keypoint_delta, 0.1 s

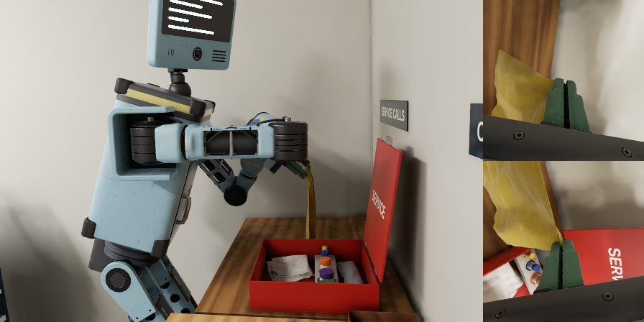R 183 243 1193, 73 68 -6, 66 -73 -15, 2. L 227 241 1396, 73 68 0, 67 -72 -19, 2. Base. Camera 1285, -1 16 99, 100 6 0

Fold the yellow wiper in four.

R500500500504497499498503500 L500500500503497499497503501 B500500500
